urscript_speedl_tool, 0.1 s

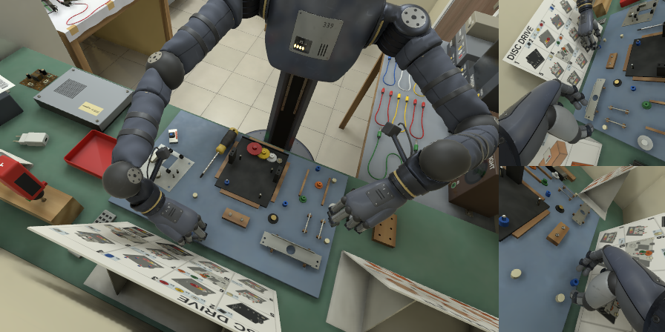R -85 667 226, 5 100 -2, 92 -6 -38, 35, tips 15 21 124, 24 72 125, 6 72 125, -10 40 66, -22 39 60. L 272 544 230, 0 100 0, 92 0 38, 35, tips 15 -22 125, 24 -72 126, 7 -72 125, -9 -40 66, -21 -39 60. Camera 708, 9 84 54, 99 -10 0

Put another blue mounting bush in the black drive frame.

speedl(in_tool([0.000, 0.001, 0.034, 0.00, 0.00, 0.04]), a=5) # right
rq_move(182) # right
set_thumb([0.000, 0.000, 0.000]) # right
set_index([0.000, 0.000, 0.000]) # right
set_middle([0.000, 0.000, 0.000]) # right
set_ring([0.000, 0.000, 0.000]) # right
set_little([0.000, 0.000, 0.000]) # right
speedl(in_tool([0.000, 0.000, 0.000, 0.00, 0.00, 0.00]), a=5) # left
rq_move(161) # left
set_thumb([0.000, 0.000, 0.000]) # left
set_index([0.000, 0.000, 0.000]) # left
set_middle([0.000, 0.000, 0.000]) # left
set_ring([0.000, 0.000, 0.000]) # left
set_little([0.000, 0.000, 0.000]) # left
